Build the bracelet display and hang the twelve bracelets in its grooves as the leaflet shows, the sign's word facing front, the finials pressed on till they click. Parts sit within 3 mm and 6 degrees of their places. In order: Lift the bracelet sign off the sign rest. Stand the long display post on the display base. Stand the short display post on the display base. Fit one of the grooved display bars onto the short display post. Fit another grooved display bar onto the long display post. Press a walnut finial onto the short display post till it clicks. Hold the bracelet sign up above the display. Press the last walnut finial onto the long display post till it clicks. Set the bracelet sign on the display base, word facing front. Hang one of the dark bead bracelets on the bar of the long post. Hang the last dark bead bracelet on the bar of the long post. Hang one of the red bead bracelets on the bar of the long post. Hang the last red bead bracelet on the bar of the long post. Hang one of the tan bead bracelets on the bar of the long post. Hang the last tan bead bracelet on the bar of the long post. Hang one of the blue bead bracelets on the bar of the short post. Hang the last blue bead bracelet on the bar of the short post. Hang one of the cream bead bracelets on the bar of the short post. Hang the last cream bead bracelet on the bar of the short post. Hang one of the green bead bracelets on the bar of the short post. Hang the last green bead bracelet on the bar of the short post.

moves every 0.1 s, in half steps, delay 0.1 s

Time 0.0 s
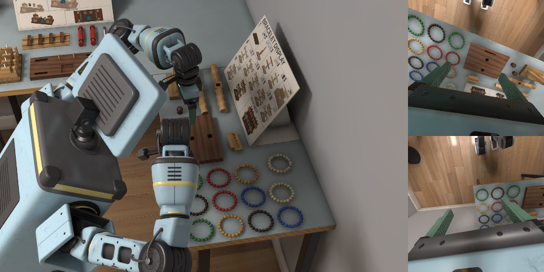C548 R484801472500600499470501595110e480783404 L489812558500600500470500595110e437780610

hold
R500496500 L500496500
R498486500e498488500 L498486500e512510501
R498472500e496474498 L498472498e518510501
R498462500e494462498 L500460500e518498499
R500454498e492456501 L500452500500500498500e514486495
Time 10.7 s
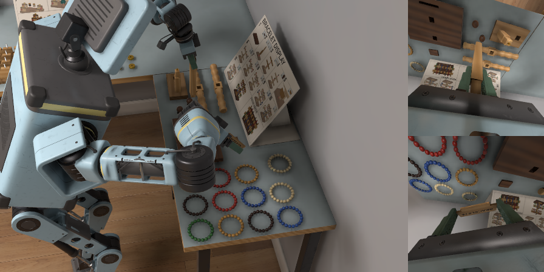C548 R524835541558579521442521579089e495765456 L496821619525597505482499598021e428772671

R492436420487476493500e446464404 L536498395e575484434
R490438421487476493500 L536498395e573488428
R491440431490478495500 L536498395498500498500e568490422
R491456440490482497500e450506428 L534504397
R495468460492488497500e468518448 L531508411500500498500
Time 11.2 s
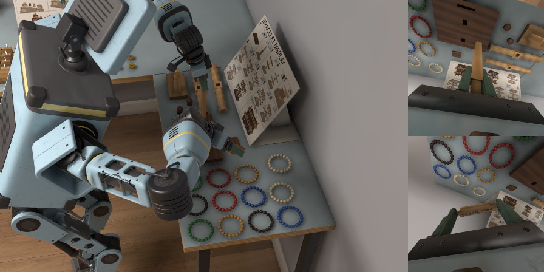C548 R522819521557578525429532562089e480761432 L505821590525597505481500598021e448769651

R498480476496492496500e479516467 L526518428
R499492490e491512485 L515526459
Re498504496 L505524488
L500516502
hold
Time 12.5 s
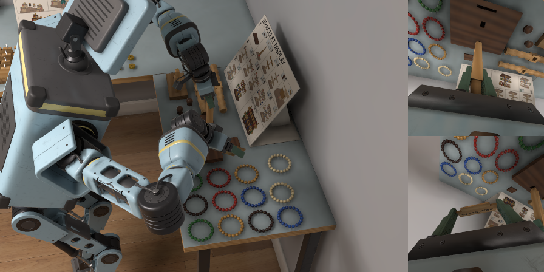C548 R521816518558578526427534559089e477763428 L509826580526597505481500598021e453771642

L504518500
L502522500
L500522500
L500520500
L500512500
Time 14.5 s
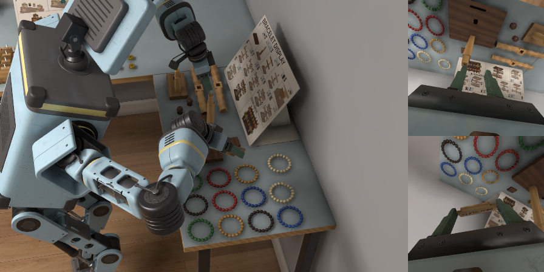C548 R521816518558577526427534559089e477763428 L504811592526596505481500598040e446765652

L456542586e442520575
L456542586
L456542584
L456542584
L456542584500502500500
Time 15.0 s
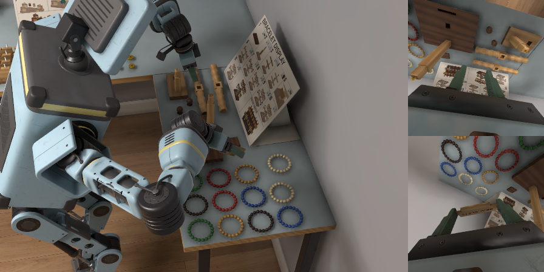C548 R521816518558577526427534559089e477763428 L492823615526597505482500598043e428772671

L456542584500502500503
L456542584
L460540579e423518536
L465536569
L474524552500502500500
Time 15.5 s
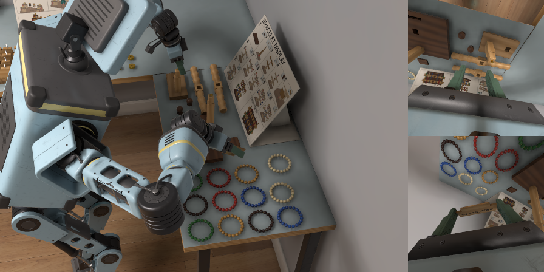C548 R521816518558577526427534559089e477763428 L481833636526596504483500599046e407779682

L483516533
L491508517
L496504506
hold
hold
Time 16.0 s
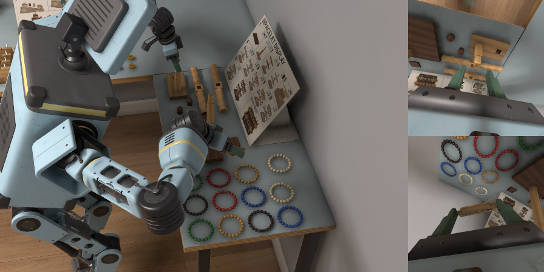C548 R521816518558578526427534559089e477763428 L478836641526597504484500599046e402780684

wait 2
L500516500
L502536500
L502554502
L500562502
L500564500
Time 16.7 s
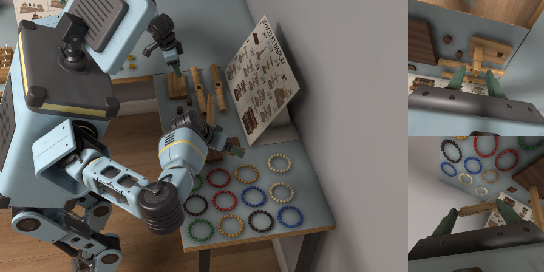C548 R521816518558578526427534559089e477763428 L478846641525597504484500599046e403784684

L500560500
L500546500
L500528500
L500512500
L500504500
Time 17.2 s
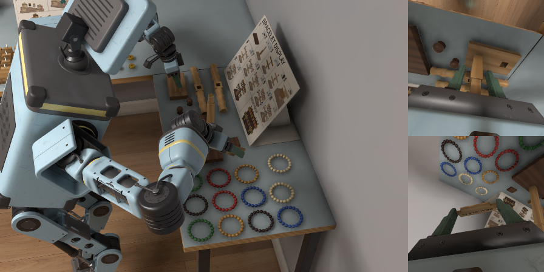C548 R521816518558578526427534559089e477763428 L479857641526597504484500599046e404788683

hold
L500500500500500500464
hold
hold
hold
hold
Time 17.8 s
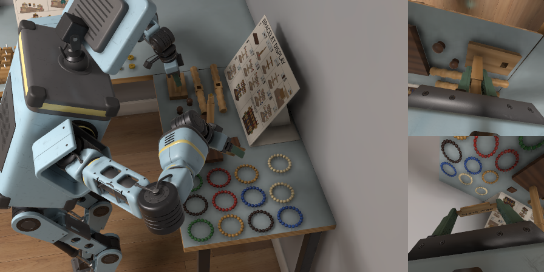C548 R521816518558578526427534559089e477763428 L479857641526597504484500599021e404789683

hold
L500496500
L500478500e500486500
L502458496e502476500
L508444471
L513442439
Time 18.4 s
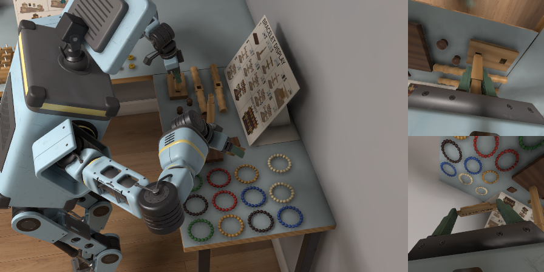C548 R521816518558578526427534559089e477763428 L479849639526597504484500599021e405785683

L519462412
L524488396500498502500
L526500392
L526500390500498500500e594496445
L524500390e593494433
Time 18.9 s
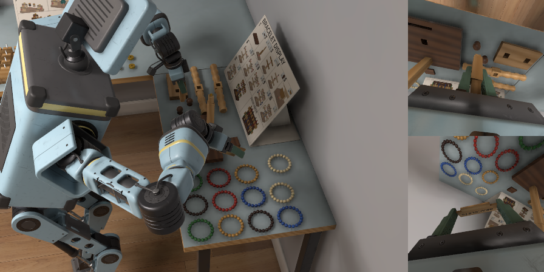C548 R522816518558578526427534559089e477763428 L486844612525597505482500598021e428783672

L524500390e587498429
L526500390e580502424
L524502394500498498500e574504418
L521508404e562508421
L516518423e545514436
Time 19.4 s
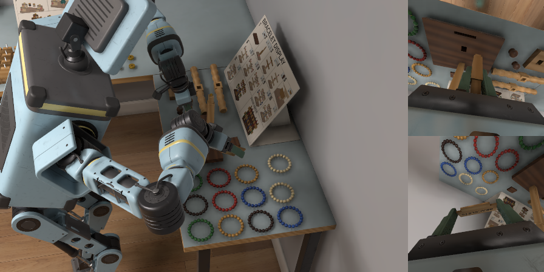C548 R521816518558578526427534559089e477763428 L492845583526596505481499598021e449783651

L511524455498500500500e525514462
L505524486
L500516500
L500506502
hold
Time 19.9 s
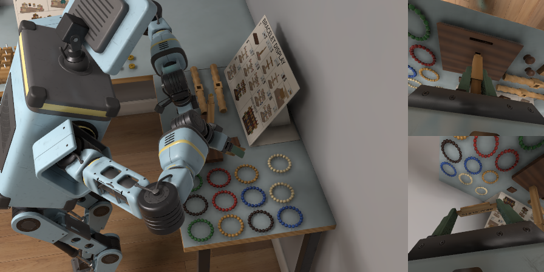C548 R521816518558577526427534559089e477763428 L493850577526597505481500598021e453786646

hold
hold
L502506500
L502514500502498498500
L502520500
L500520500
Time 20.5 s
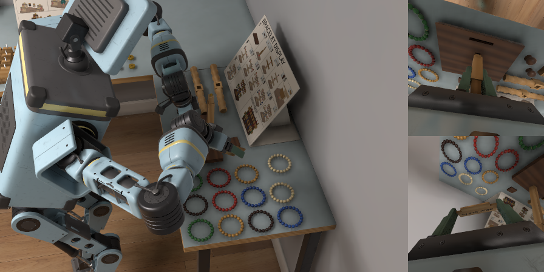C548 R521816518558578526427534559089e477763428 L494852577526596506480500598021e453788645

L500520500
L500520500
L500512500
L500504500
hold
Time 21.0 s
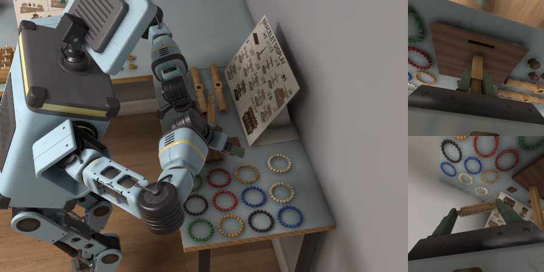C548 R521816518558577526427534559089e477763428 L494856577527596506480500598021e453790645

hold
L500502500500500500519
hold
hold
hold
L500488500
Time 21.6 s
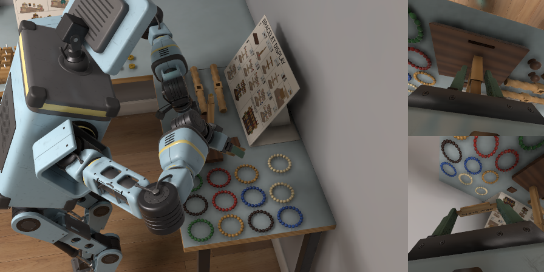C548 R521816518558578526427534559089e477763428 L494856577526596506480500598040e453790645

L500468500
L500440500
L500412502
L501406512496492504500
L500426530491480509500
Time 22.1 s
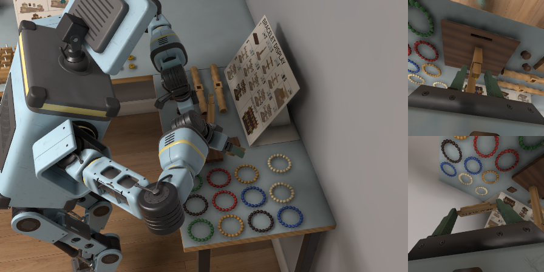C548 R521816518558577526427534559089e477763428 L494839578526597505478501598040e452781647

R500500500 L501460544485472509500
L502492550483470511500
L502514552483468513503
L502522550483468511500
L504522550483466511500
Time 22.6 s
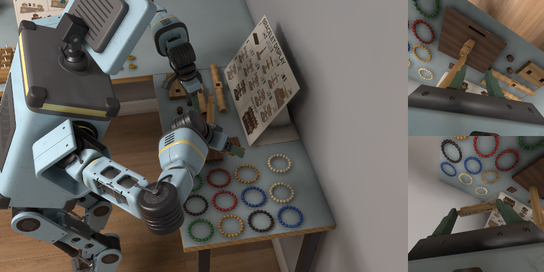C548 R521816518558578526427534559089e477763428 L494836591515599496452511587043e444783658

L502524550483466511500
L504524550483468511500
L504524550483468511500
L504522548483468511503e468514527
L504522550485468511500
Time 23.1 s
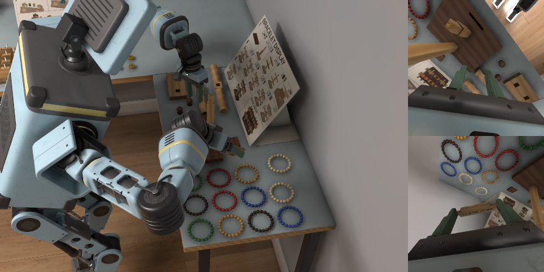C548 R521816518558578526427534559089e477763428 L495843605508598483426517565046e435789667

L504522550483468511500
L504524550483468513500
L504522550483468511500
L504522548483468511500
L504522548483466511500
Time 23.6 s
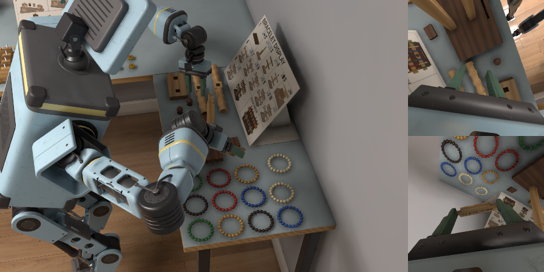C548 R521816518558578526427534559089e477763428 L496849618504595469409516537046e426794673

L506522550483466511500
L506522550485468511503
L506522550485468511500
L508522548483468511500
L506522550483468511500
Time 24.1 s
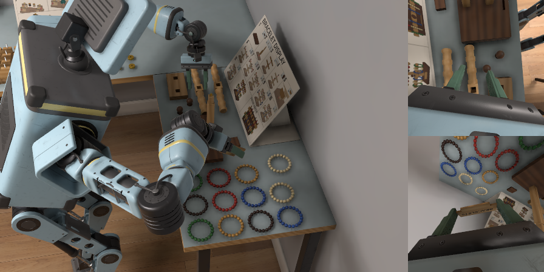C548 R521816518558578526427534559089e477763428 L497855631506590456401509505049e420798676

L506520548483470511500
L505518544485472509500
L505514534489478507500
L504508522494486504500
L503506510496492502500
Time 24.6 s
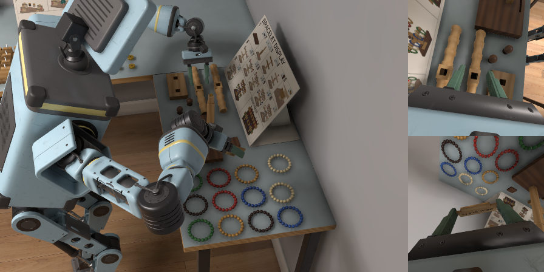C548 R521816518558578526427534559089e477763428 L498859642510584447402501483049e417801677

hold
hold
hold
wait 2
L500514500
L498528500
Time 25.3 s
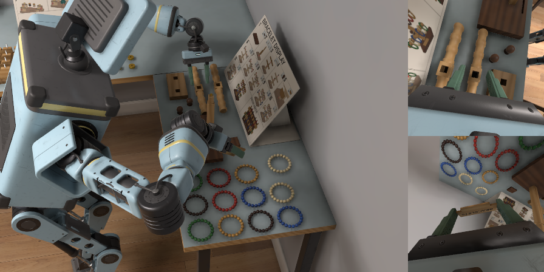C548 R521816518558578526427534559089e477763428 L499859642511584447402500481049e417802676

L498542500e506510496
L498548500
L498538500
L498524500
L500510500502502500500
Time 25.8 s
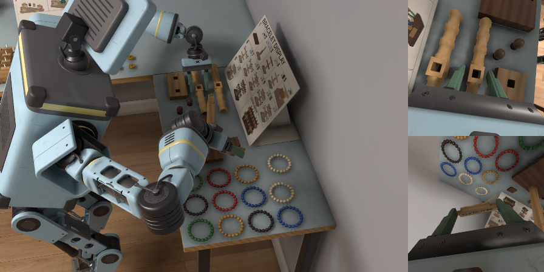C548 R521816518558578526427534559089e477763428 L498870642510584447402500481049e418805675

hold
L500500500500500500500
L500500500500500500469
L500500500500500500500
hold
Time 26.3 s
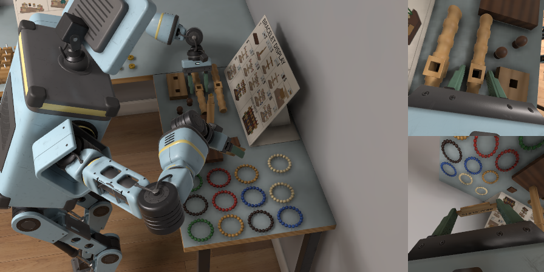C548 R521816518558578526427534559089e477763428 L498871642510584447402500482034e418806675

hold
L500496500
L500480500
L498460496
L480442477
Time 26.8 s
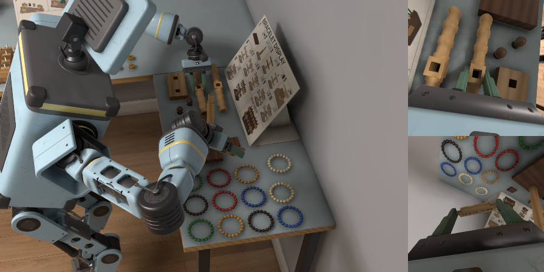C548 R521816518558578526427534559089e477763428 L498868642510584447402500482030e417804676

L462436453
L447444434
L440458424
L436466419
L438466419
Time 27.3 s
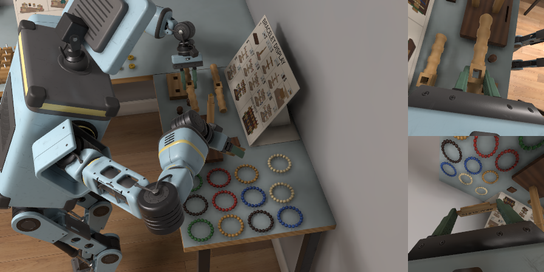C548 R521816518558578526427534559089e477763428 L486854627511584448402501481030e407798681

L441464416e487482507
L449460414e502482502
L471458410e526486494
L497456408
L525454412
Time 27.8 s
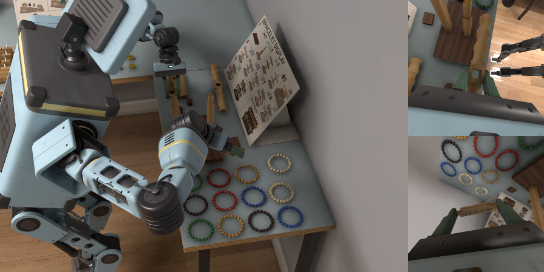C548 R521816518558578526427534559089e477763428 L474844603511584447402501481030e411795680

L546454416
L558456421
L562458425
L555472436e570484450
L546488446e553490458
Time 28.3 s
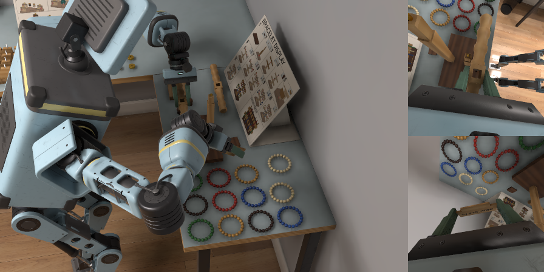C548 R521816518558578526427534559089e477763428 L488832581510584447402500482030e434791667

L526506470e530498474
L509516489
L500514502
L500506502
hold
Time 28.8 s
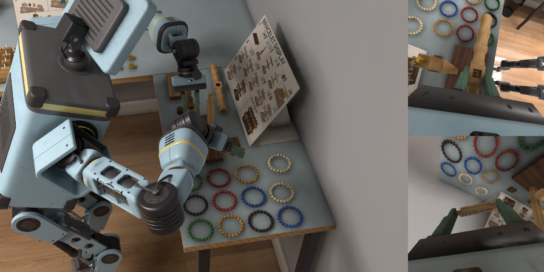C548 R521816518558578526427534559089e477763428 L493834576510584447402501482030e438792664

hold
hold
hold
L500506500
L500514500500498500500
L500518500
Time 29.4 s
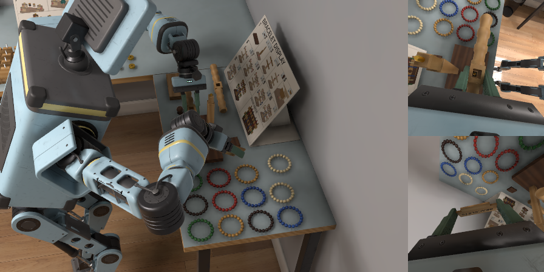C548 R521816518558578526427534559089e477763428 L493836576511584447402501481030e438793664

L500518500
L500516500
L500514500
L500508500
hold
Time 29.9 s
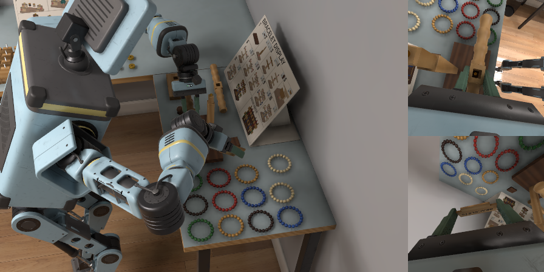C548 R521816518558578526427534559089e477763428 L493840576511584447402501481030e437795664

hold
L500514500
L500526500
L500530500
L500526500
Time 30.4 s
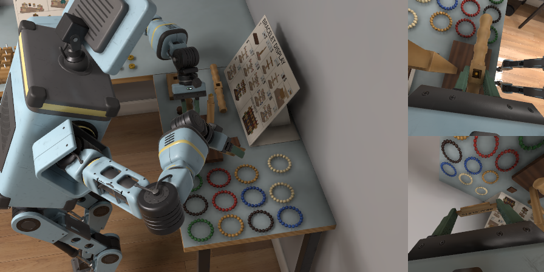C548 R521816518558578526427534559089e477763428 L493844576511584447402500481030e437797664

L500516500
L500506500500500500516
hold
hold
hold
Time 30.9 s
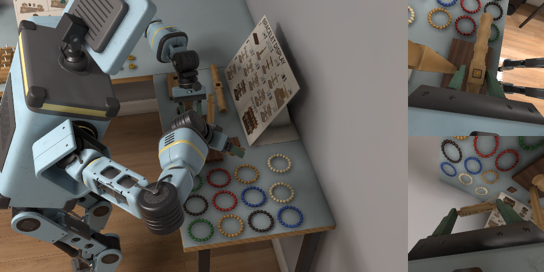C548 R521816518558578526427534559089e477763428 L493846576511584447402500481046e437798664

L500496500
L498480504
L497460512
L498438526
L499426544
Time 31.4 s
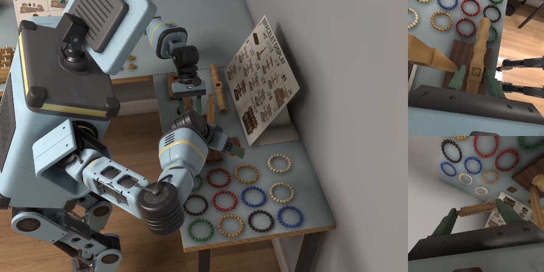C548 R521816518558578526427534559089e477763428 L492839579511584447402501481046e436795666

L501446568500502500500
L507478590e457486535
L510506602e452500534
L512520603e456506527
L512526601500502500500
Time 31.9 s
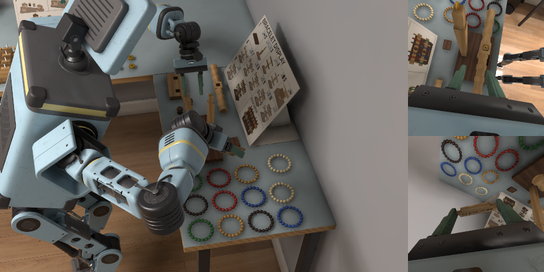C548 R521816518558577526427534559089e477763428 L494833602510584447402501482046e425792674

L516530599
L522534597
L529538592502502500503
L539544585
L548550577500502500500
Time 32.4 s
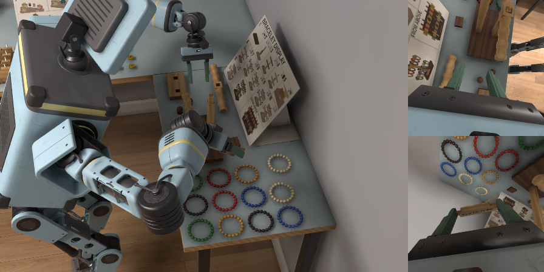C548 R521816518558578526427534559089e477763428 L500843628509584447401501483049e421796676

L556556570500502500500
L559558562500502500500
L556554552502502500500
L547546542502502500500
L534532529
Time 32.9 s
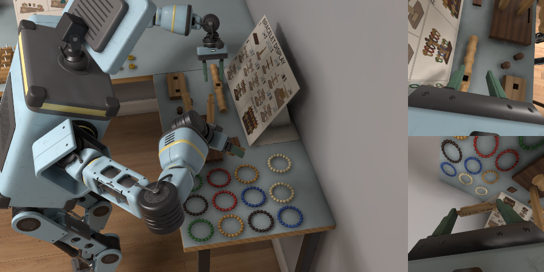C548 R521816518558578526427534559089e477763428 L514857644508584446401500486049e434802665

L519518519
L511508509
hold
hold
hold
